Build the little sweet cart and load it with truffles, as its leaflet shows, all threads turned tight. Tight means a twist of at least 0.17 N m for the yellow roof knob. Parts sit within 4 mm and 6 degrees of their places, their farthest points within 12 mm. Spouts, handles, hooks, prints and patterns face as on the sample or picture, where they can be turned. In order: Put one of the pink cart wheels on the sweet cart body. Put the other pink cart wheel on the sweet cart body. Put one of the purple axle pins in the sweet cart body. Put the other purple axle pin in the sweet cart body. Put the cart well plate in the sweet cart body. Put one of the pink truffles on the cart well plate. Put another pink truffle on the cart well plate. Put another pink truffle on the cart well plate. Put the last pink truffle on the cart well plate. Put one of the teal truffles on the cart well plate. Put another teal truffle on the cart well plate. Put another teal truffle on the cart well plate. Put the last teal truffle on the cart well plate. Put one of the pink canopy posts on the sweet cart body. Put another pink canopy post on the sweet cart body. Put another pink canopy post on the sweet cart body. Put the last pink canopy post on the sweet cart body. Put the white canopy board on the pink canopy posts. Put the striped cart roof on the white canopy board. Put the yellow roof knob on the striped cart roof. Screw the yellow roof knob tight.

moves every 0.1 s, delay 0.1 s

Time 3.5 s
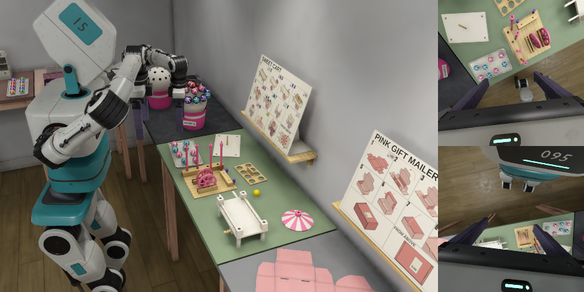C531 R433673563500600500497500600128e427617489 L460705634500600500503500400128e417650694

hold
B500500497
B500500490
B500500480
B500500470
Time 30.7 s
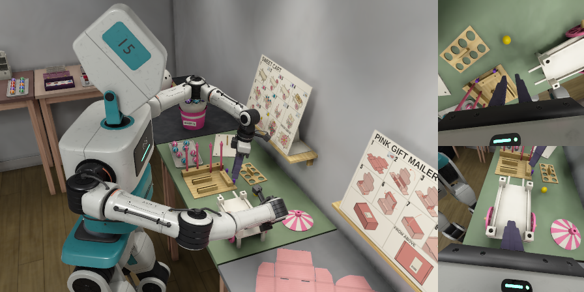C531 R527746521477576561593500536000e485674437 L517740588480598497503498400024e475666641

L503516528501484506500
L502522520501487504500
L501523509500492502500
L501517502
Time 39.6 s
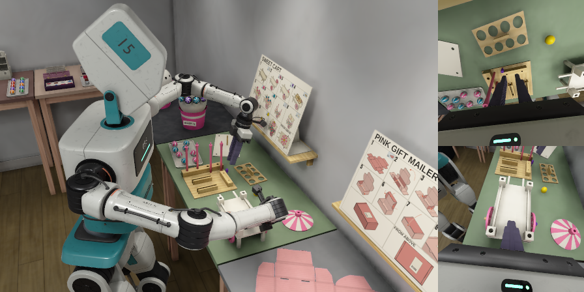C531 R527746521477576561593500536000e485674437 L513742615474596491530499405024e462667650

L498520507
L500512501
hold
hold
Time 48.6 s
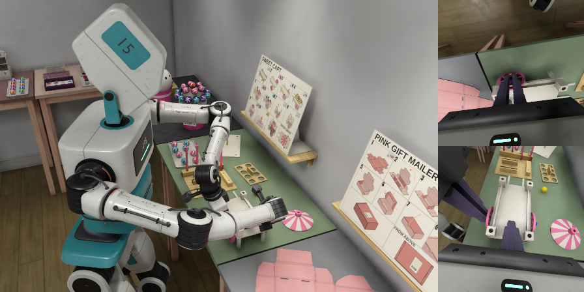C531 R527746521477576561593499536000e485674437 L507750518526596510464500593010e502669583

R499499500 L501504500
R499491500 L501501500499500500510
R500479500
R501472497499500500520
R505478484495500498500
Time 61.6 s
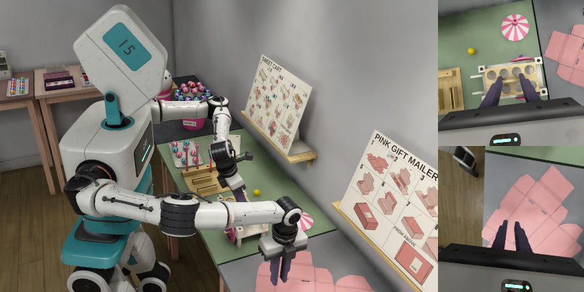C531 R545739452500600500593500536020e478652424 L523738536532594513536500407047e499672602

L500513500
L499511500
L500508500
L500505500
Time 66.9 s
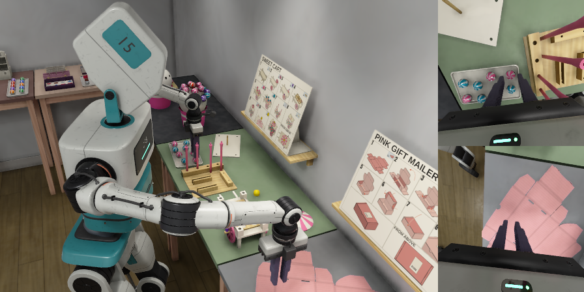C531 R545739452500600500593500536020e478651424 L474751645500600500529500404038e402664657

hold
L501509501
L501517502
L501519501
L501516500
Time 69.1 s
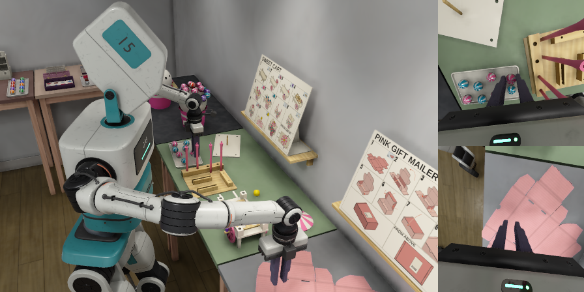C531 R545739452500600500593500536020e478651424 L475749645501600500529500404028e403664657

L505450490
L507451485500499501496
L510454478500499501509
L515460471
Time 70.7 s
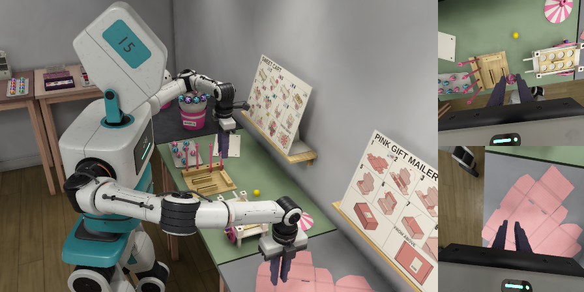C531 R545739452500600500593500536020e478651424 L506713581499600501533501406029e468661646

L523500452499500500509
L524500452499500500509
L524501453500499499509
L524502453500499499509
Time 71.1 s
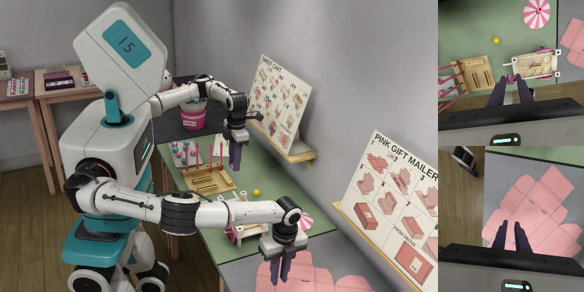C531 R545739452500600500593500536020e478651424 L516713559499600500534501406029e486660629

L524505454499499499509
L522516457499499499509e518503461
L519527462499500499509e513508467
L514537473499500499509e509515475
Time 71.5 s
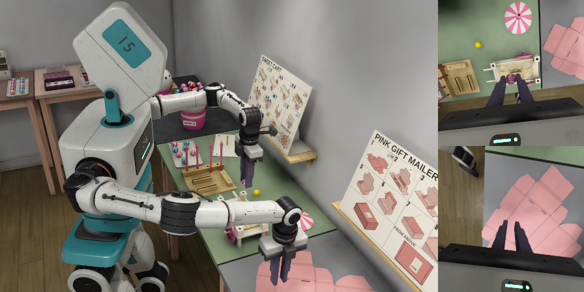C531 R545739452500600500593500536020e478651424 L526718539499600501536501407029e497660609

L509543484500500499509e504519486
L504537494499500499509
L501526499499500499509
L500513501500500499509
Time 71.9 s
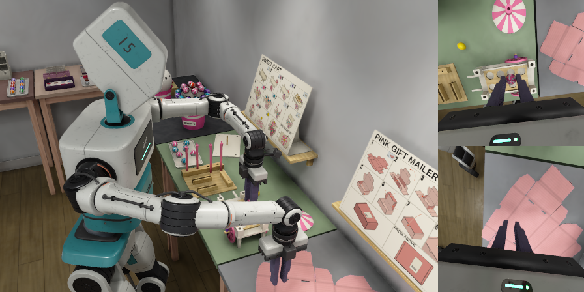C531 R545739452500600500593500536020e478651424 L529734533500600500536500407029e500667601

L500504500500500500509
L500500500500500500509
L500499500500500500509
L500499501500500500509
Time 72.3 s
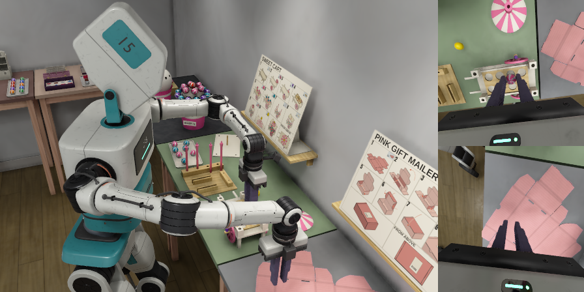C531 R545739452500600500593500536020e478651424 L529736533500600500536500407029e499669602

L500500500500500500509
L500503500500500500509
L500509500500500500509
L501514501500500500509
L501517501500500500509
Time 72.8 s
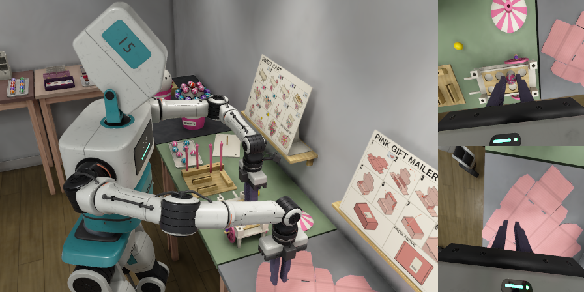C531 R545739452500600500593500536020e478651424 L529738533500600500536500407029e499670602

L500515500500500500509
L499511500500500500509
L500507500500500500510
L500503500500500500505
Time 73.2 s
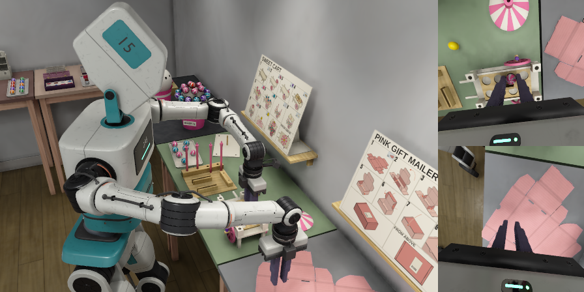C531 R545739452500600500593500536020e478651424 L529744533500600500536500407029e499673602

hold
L500500500
hold
hold
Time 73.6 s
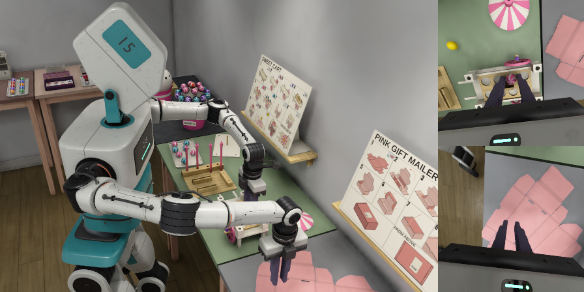C531 R545739452500600500593500536020e478651424 L529745533500600500536500407034e499674602

hold
hold
L500488500
L500475500
L499462503500499500500e500481505
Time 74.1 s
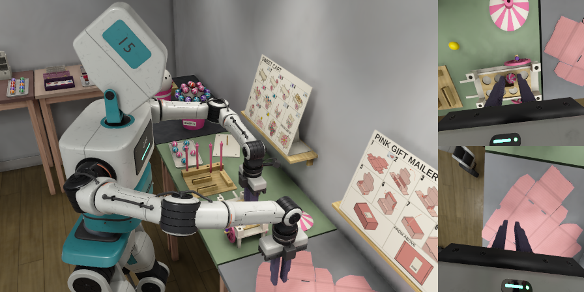C531 R545739452500600500593500536020e478651424 L530741533500600500536500407034e499673602

L496455508500499500504e499475509
L491455519500499500500
L485461531
L481473541500498501500
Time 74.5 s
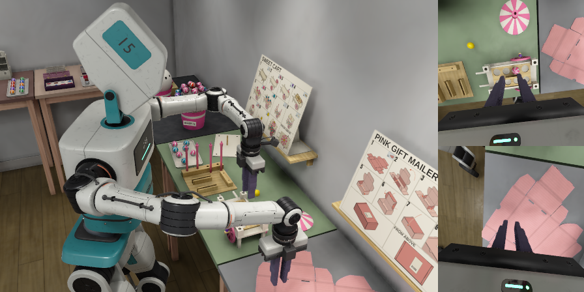C531 R545740452500600500593500536020e478651424 L527722539501600500537500407036e498664607

L478486547
L477495550501498501500
L477499551501498501500
L476501551500498501500
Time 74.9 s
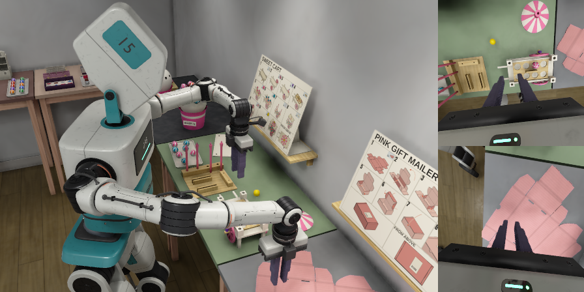C531 R545739452500600500593500536020e478651424 L517716560501600500540500408038e489661625

L476501551500498501500e459500543
L476500550501498501500
L476500550501498501500
L477501550
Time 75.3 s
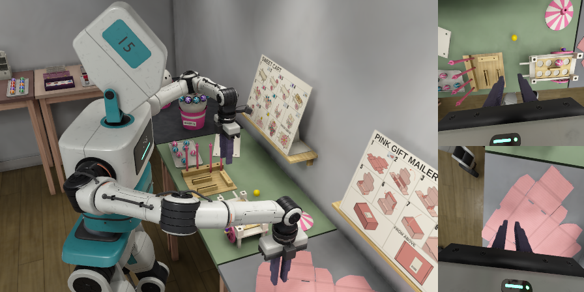C531 R545739453500600500593500536020e478651424 L507716582500600500543500410038e471662644

L477501551500498500500
L477500551
L476500550501498501500
L476500550501498501500
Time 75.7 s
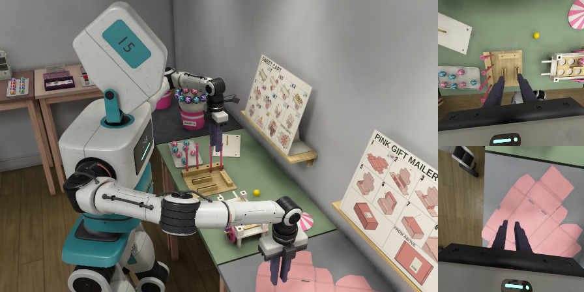C531 R545739453500600500593500536020e478651424 L496716605501600499545499411038e447663657

L477500550501498501500
L477500550501498500500e450502503
L477501551501498500500e452504499
L477503550501498500500e456504496
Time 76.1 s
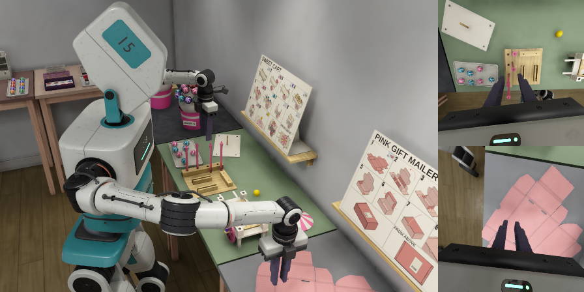C531 R545739452500600500593500536020e478651424 L486717627501600500548499412038e422663660

L477507549500498501500e461501494
L479516547500498501500e466500493
L480525544501498500500e470500492
L483535536e477501493
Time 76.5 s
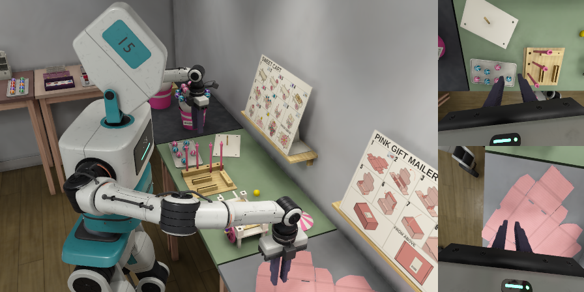C531 R545739452500600500593500536020e478651424 L476722649500600499550499414038e404664657

Re500499500 L487543528501499500500e485501495
L492548519501498500500e493500498
L495548511
L498539505
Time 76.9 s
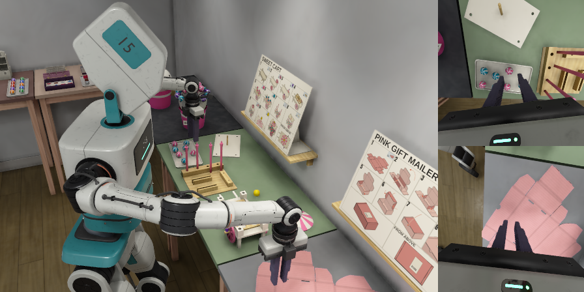C531 R545740452500600500593500536020e478651424 L471742660500600499552500415038e397665655

L500527502
L500514500
hold
hold
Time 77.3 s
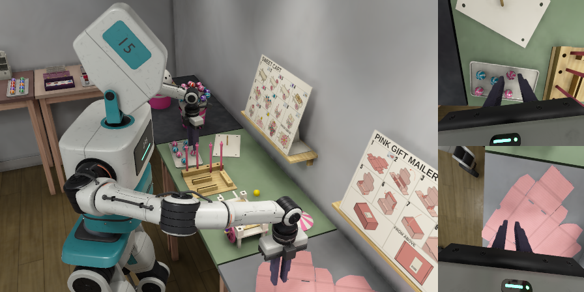C531 R545739452500600500593500536020e478651424 L471752661500600500552500415038e398664655

hold
L500508500
L500516500e503503502
L500518500e505504502
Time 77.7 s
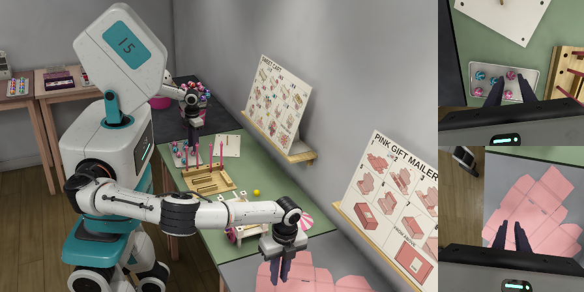C531 R545739452500600500593500536020e478651424 L471754661500600500552500415038e399664656

Re501500500 L500516500e505503502
L500509501
hold
hold
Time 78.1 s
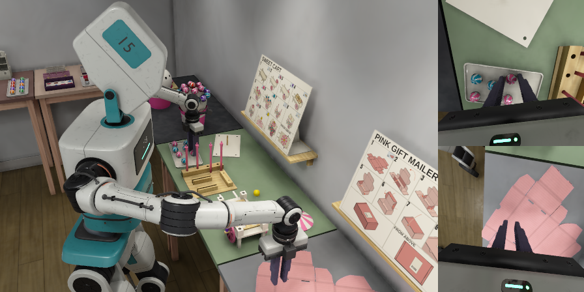C531 R545739452500600500593500536020e478651424 L471759661500600500552500415038e401665656

L500500499500500500497
L500500500500500500496
L500500500
hold
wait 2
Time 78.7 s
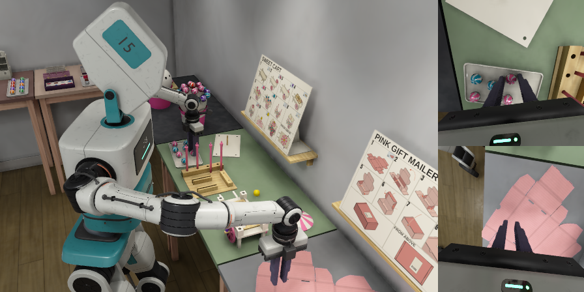C531 R545739452500600500593500536020e478651424 L471759661500600500552500415037e401665656

L500500500500500500497
hold
L500499500
L500492500
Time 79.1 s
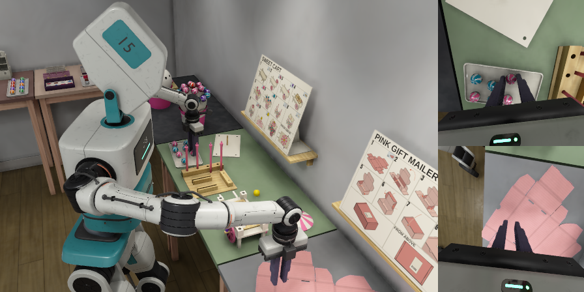C531 R545739452500600500593500536020e478651424 L471759661500600500552500415032e401665656

L500483500
L500469498
L501456496e491498498
L504450490e496501499
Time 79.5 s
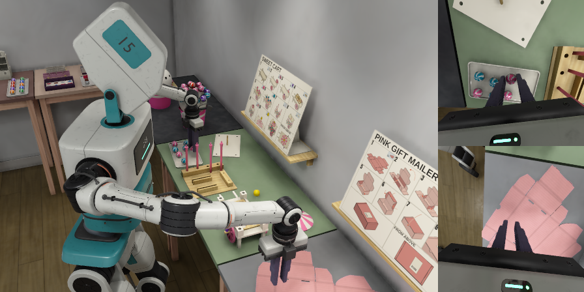C531 R545739452500600500593500536020e478651424 L471751661500600500552500415032e398665655

L506450484e501501501
L509454476500499500500e508499504
L512459468e516500506
L515467460499499501500e524501509
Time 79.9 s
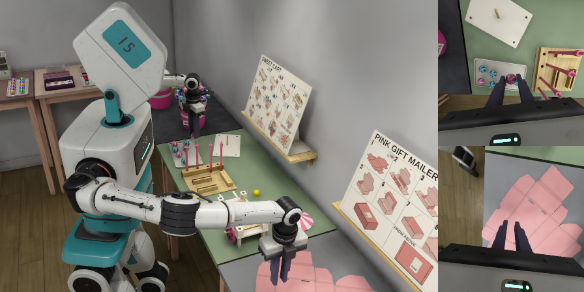C531 R545739452500600500593500536020e478651424 L473730654501600501553500415032e398665655

L517476455e531500509
L518484452e537499509
L519491450500499500500e540499507
L519497448
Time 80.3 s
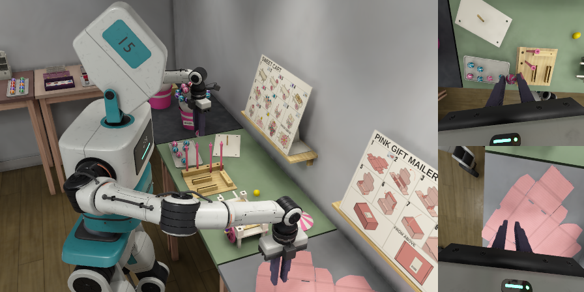C531 R545739452500600500593500536020e478651424 L480718635500600500554500416032e411664659

L519499448499499500500
L519500448
L519500449499499500500
L519500449
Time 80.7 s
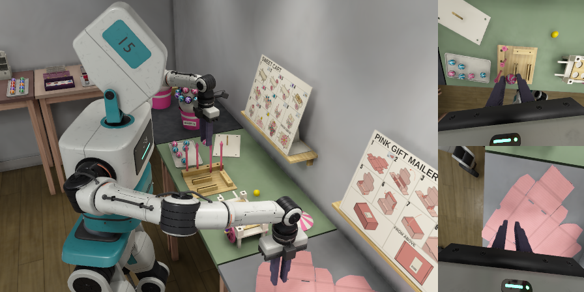C531 R545739452500600500593500536020e478651424 L489717611500600501555501416032e433663659

L519500449
L519500449499499499500
Re500500500 L519500449e553496473
L519500449499499500500e550495469
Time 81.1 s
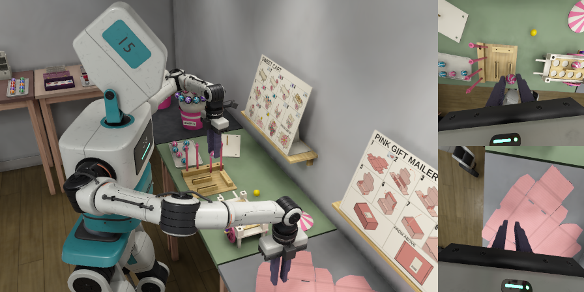C531 R545739452500600500593500536020e478651424 L497717589500600500556501417032e459663652

L519500449e548497463
L518500448e544498460
L518500448500499499500e540497457
L518500449e535497455
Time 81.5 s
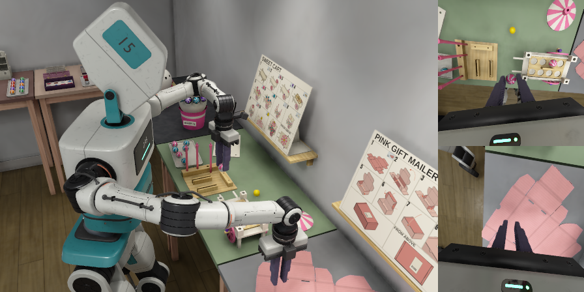C531 R545739452500600500593500536020e478651424 L505717566499600500557501418032e481662635

L519500449e530497454
L520500449e525497455
L519501449499499499500
L518506450
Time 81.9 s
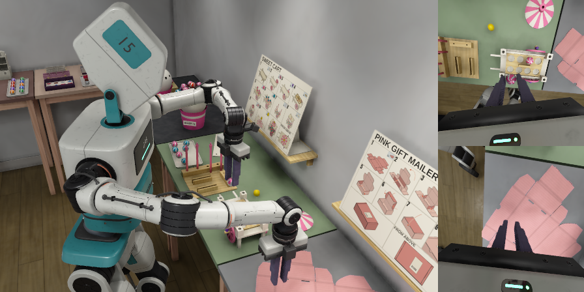C531 R545739452500600500593500536020e478651424 L514718543499600501558501418032e495660614

L518513453
L514527464499500500500
L510538476
L506536488499500499500
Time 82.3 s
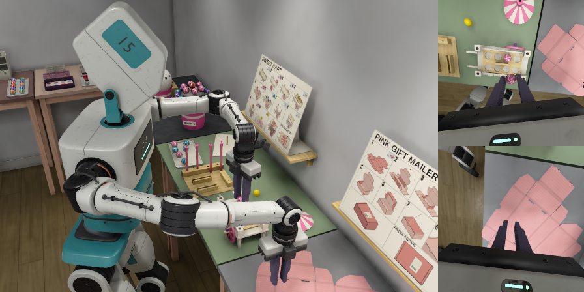C531 R545739452500600500593500536020e478651424 L520724523499600501559501419032e501663594

L502527497
L500514500
hold
L500500501
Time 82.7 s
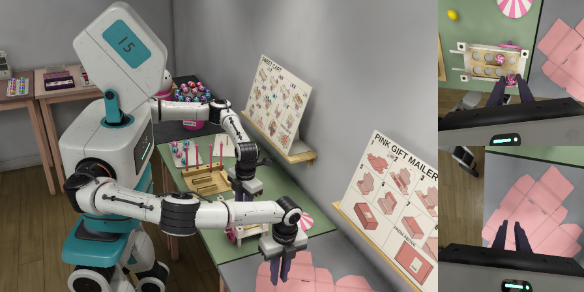C531 R545739453500600500593500536020e478651424 L522736519500600500559500419032e501669591

hold
hold
hold
L500506500e500500500
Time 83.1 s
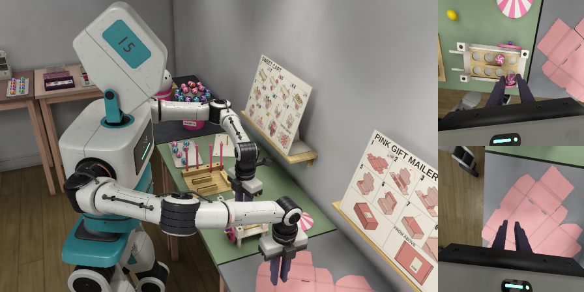C531 R545739452500600500593500536020e478651424 L522736520500600500559500419032e501669592

L501513501e500502500
L501516501
L500515500
L500513500
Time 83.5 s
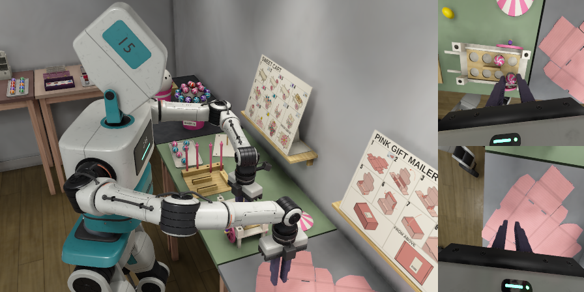C531 R545739452500600500593500536020e478651424 L522741520500600500559500419032e501671592

L500509500500500500503
L500505500
hold
hold
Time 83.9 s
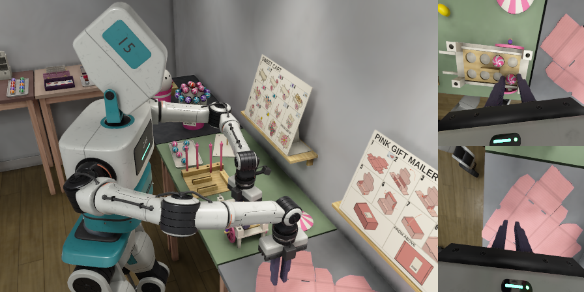C531 R545739452500600500593500536020e478651424 L522745520500600500559500419035e501673592

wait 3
L500488500
L500475501
L499462504
L497455509500501500504
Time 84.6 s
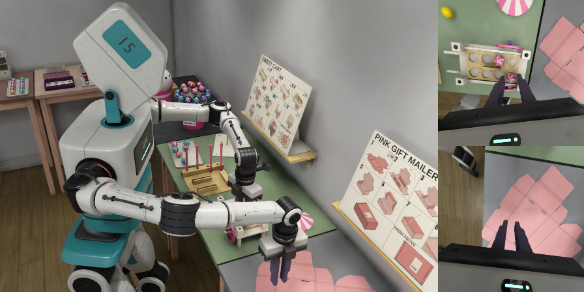C531 R545739452500600500593500536020e478651424 L522739520500600500559500419035e501670592

Re500500500 L493455520500502500500e497476520
L489461532500502500500
L486473542500502501500
L484486549500503501500
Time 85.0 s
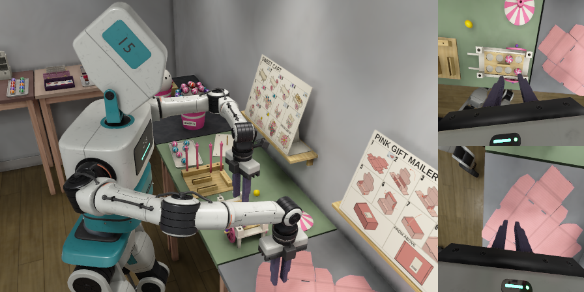C531 R545739452500600500593500536020e478651424 L519720529501600500557499418039e500661601

L483495552501503501500
L483499553501503501500
L483501554501503501500
L482501554500503501500e465501547
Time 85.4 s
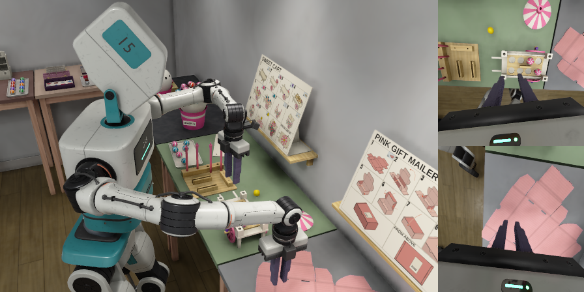C531 R545739452500600500593500536020e478651424 L512716551501600500553499415039e491661622

L482501553500503501500e461500544
L481501552
L480501552501502501500
L480500552501503501500
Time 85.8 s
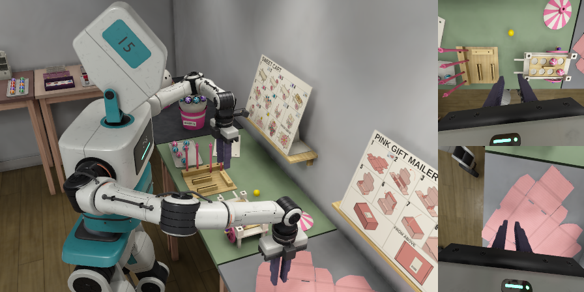C531 R545740452500600500593500536020e478651424 L504716575500600499550499413039e473662643

L479500551501503500500
L478500551501503500500
L476500550501503501500
L475500550501503501500
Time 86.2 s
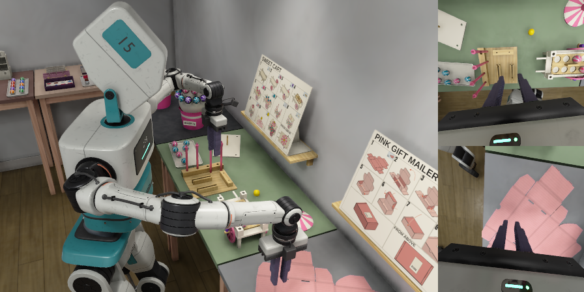C531 R545739452500600500593500536020e478651424 L495716597501600499546499411039e449663656

L474500549501503500500
L474500549500503500500e441503503
L473500548500502501500e444505498
L472500548501502501500e448504494
